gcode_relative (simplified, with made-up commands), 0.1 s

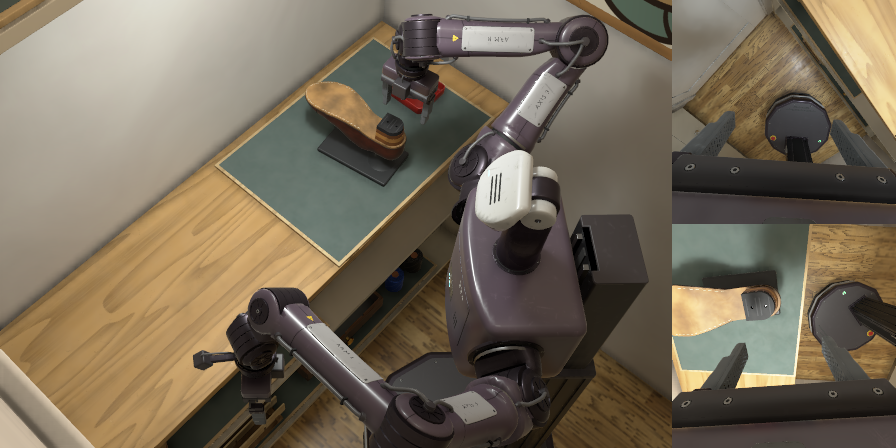R 193 -468 293, 1 0 -100, -82 58 -1, 85. L 490 149 269, 0 0 -100, 0 -100 0, 110. Base. Camera 386 670 1669, -2 -52 -85, -100 2 1

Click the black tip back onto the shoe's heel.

M2
